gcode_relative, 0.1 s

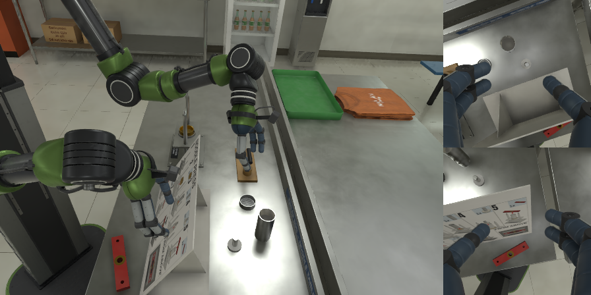R 580 72 341, 30 18 -94, 50 -87 0, 67, tips 0 -43 145, 12 41 147, -12 42 147. L 630 343 350, 29 7 -96, 22 -97 0, 63, tips 0 41 145, 12 -39 147, -12 -39 147. Base. Camera 893 -189 853, -43 64 -63, 80 59 5

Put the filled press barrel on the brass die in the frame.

T1 G91 G1 X0.0 Y0.0 Z0.0 A0.0 B0.0 C0.0 S67.9
T2 G91 G1 X0.0 Y0.0 Z0.0 A0.0 B0.0 C0.0 S63.4
M100 (base) 15.4 12.1 0.0
